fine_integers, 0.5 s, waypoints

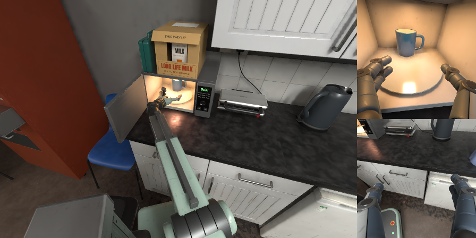R 547 25 163, 19 82 -54, 97 -23 0, 126, tips 0 -75 146, 12 74 147, -12 74 147. L 112 920 74, 57 79 -21, 81 -58 2, 96, tips 0 57 145, 12 -56 147, -12 -56 147. Camera -24 83 617, 15 73 -67, 98 -21 0
54714,2502,16349,-18234,-14481,-9967,12610,0,-7487,14559,1151,7361,14675,-1152,7361,14675,11209,92015,7430,-18416,-9711,-15124,9552,0,5710,14529,1152,-5552,14662,-1151,-5552,14662

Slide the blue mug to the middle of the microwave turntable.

54732,2487,16332,-18233,-14471,-9962,12610,0,-7487,14559,1151,7360,14675,-1152,7360,14675,12434,98725,6714,-17041,-10027,-14747,9577,0,5690,14508,1152,-5545,14650,-1152,-5545,14650
